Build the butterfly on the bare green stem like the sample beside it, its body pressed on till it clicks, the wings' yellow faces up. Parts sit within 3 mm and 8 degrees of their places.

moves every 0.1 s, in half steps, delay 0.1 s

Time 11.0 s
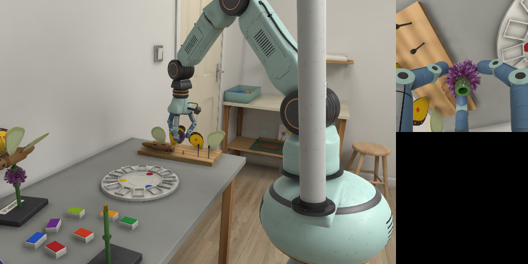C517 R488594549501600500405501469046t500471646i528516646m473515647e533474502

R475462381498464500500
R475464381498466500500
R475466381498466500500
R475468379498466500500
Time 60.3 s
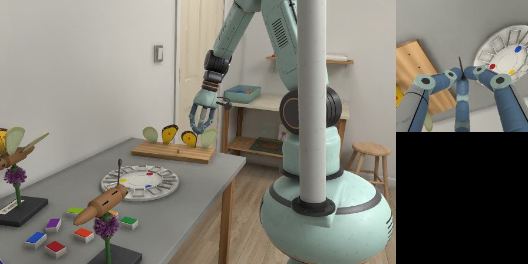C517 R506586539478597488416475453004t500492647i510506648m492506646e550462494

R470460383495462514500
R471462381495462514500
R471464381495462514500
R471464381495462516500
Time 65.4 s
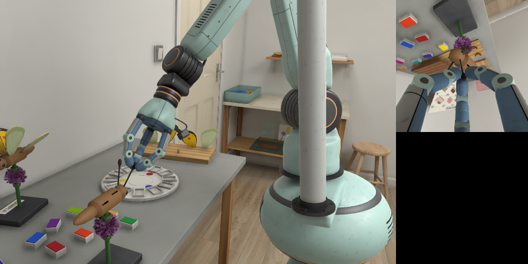C517 R471570417463579451525457413008t500490647i511507647m490506647e551457465

Ri504501500m496502500
Rt500496499i501500499
hold
hold
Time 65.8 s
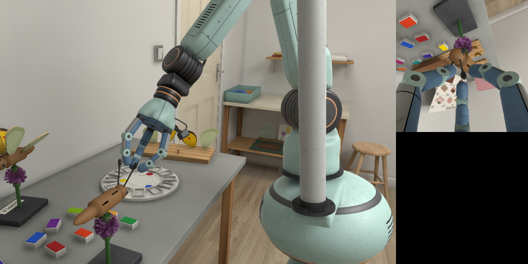C517 R471570417463579451525457413021t500482647i516510647m485509647e551457465

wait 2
R504490506t500491500i508505500m492504500
R509478514
R517470531500502500500m493504500
R524468547500506498500
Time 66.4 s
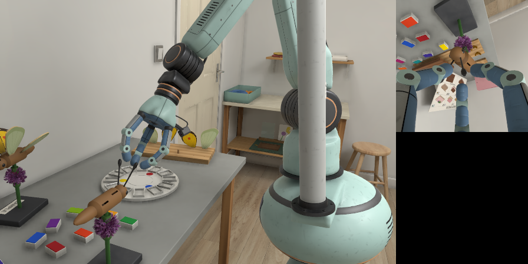C517 R471568418463579451525457413028t500477646i519511646m481511647e553456466

R529474575498512494500
R532486599496520488500
R534496615495532484500
R533502621495542480500
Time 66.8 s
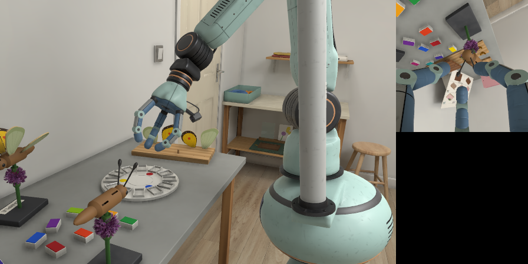C517 R478562434462580453515455412038t500473646i523514646m477514647e565454469

R533508621493548478500
R533512623491552478500
R533514623491554480500
R531516625493554480500
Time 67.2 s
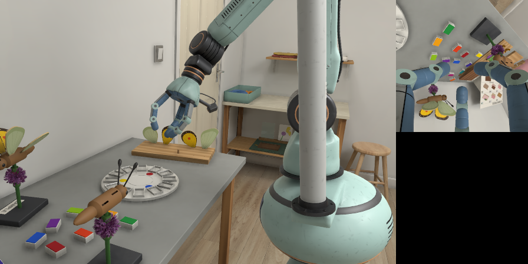C517 R484563457460582460483450415039t500473646i523514646m476514647e572453467

R529518623493554482500
R529518625491554484500
R529520625491554484500
R529522625493554486500
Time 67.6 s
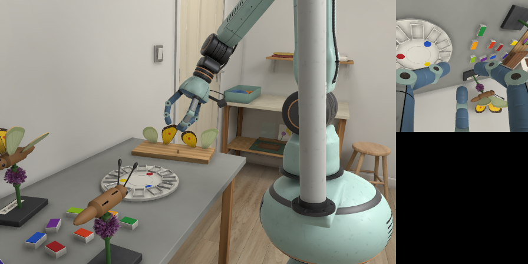C517 R491566487457586471441449437039t500473646i523514646m476514647e568453468

R527524623490554488500
R527526625490556490500
R527528623490556490500
R525528623490554492500
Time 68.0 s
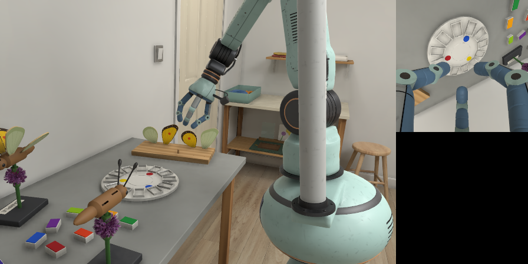C517 R497571515456588482417452470039t500473646i523514646m476514647e561455476

R525528623490554494500
R525530623490556496500
R523532623490558498500
R521534623490558498500
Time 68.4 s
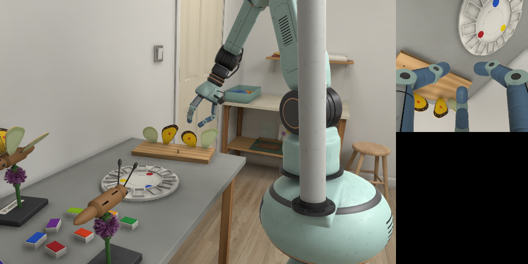C517 R502577541455589492411456509039t500473646i523514646m476514647e555460491

R519538623490558500500
R517540623490556502500
R516544617492548502500
R512546609494538502500
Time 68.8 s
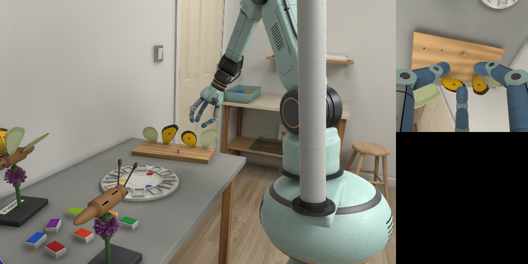C517 R506584565455589502420459544039t500473646i523514646m476514647e553468507

R505544588496526504500
R497542566498518502500
R492534540
R491524520502504500500
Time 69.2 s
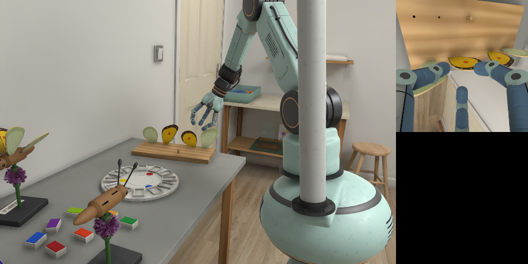C517 R508594587455589508435461566039t500473646i523514646m476514647e551478521

R496512508
R498504502
hold
hold
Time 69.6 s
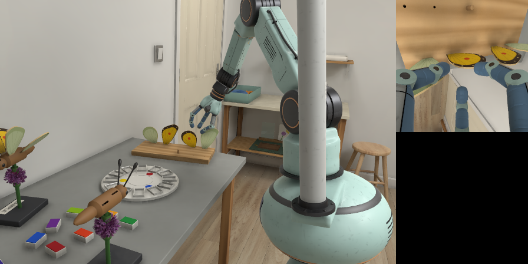C517 R507597590455589510437461567039t500473646i523514646m476514647e550481524

R494510500t500504500i496497500m505497500
R488524502500500502500
R484536505t500504500m505497500
R480542505t500504500i496498500m505497499
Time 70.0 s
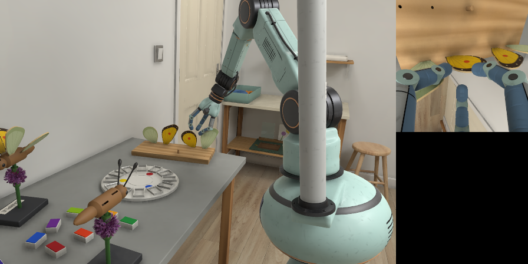C517 R505601590454589510437460567031t500476646i520512646m480511647e549482525

R480540505t500504500i496498500m505497500
R482534503t500504500i496498500m504497500
R488524504t500504500i496498500m504498500
R492514502t500504500i496498500m505497500
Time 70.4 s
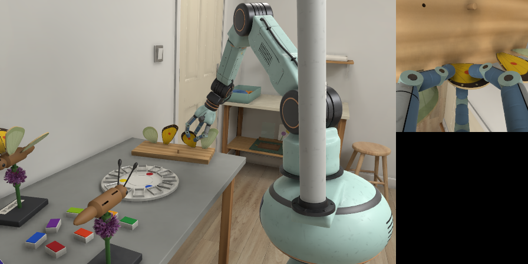C517 R501609591455589509437460567021t500481646i516509646m485508647e546488529

R496508500t500504500i496498500
Rt500504500i496497500m505497500
Rt500504500i496497500m505497500
Rt500504500i496497500m505497500
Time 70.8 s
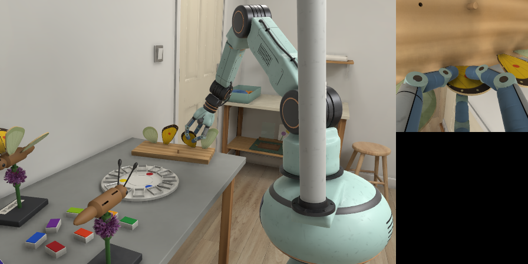C517 R500610592454588510437460567011t500485646i512507647m490506647e545490530

Rt500502500i495498499m501500499
Rt500499500i494498500
Ri494498500
Rt500503499i497499498m505497498
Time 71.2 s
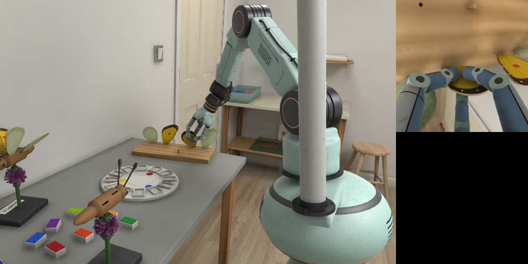C517 R500610591454588510437460567007t500487647i509504647m490506647e545490530

R500498500t500507497i493496494m511494495
R500488500t500511495i488494491m516491491
R500476500t500510495i487495492m516491490
R500460496i488496493
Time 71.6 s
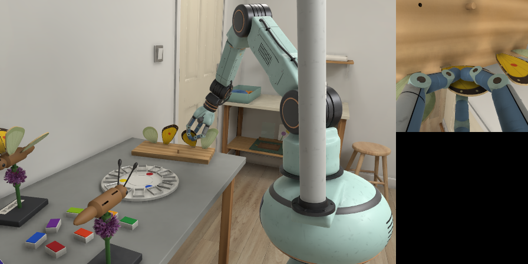C517 R500608591454588510437460567001t500490645i507501645m492505647e545489529

R497448486500498500500t500508496
R485448461498496496500
R472452435496492494500
R463454411494488492500
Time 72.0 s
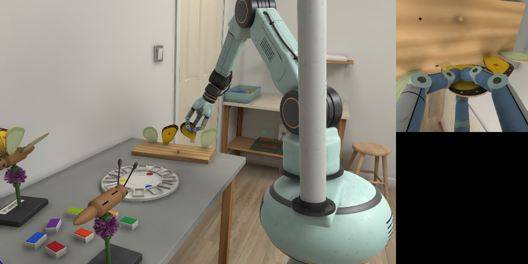C517 R498598586456589508435462566001t500491645i506501645m492505647e546482523

R458456396492484488500
R454460392491480486500
R452464392489476486500
R452468390487474485500
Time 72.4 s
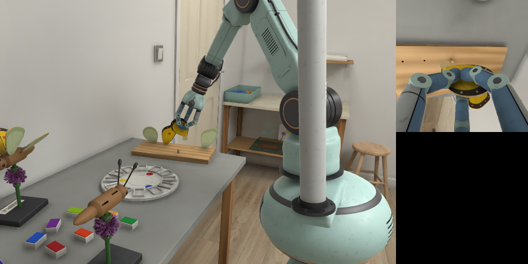C517 R489589563464593498424471558001t500491645i506501645m492505647e544473509

R452470390487474485500i488498493
R452472390485474485500
R450474388485472485500
R450476388484472487500
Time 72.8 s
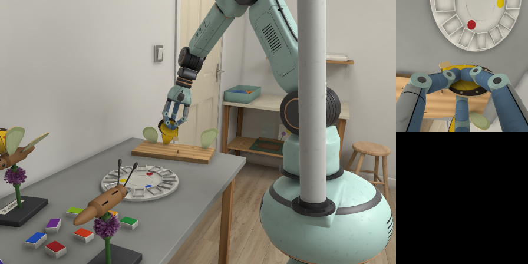C517 R480583538476596483411485544001t500491645i506502645m492505647e540468499

R452476386482474487500
R452476386482474489500
R450478386482474489500
R450480386480474489500
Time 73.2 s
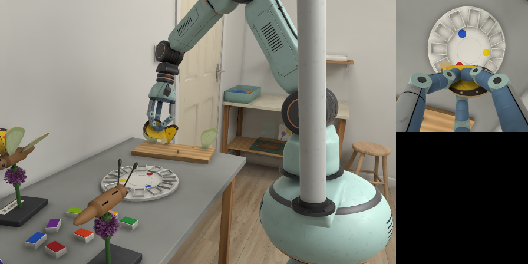C517 R470577513490595469404498527001t500491645i506502645m492505647e536468492

R450480384480476491500
R452482386480476493500
R454484386480476493500
R454484386478476493500i488499494m515490490
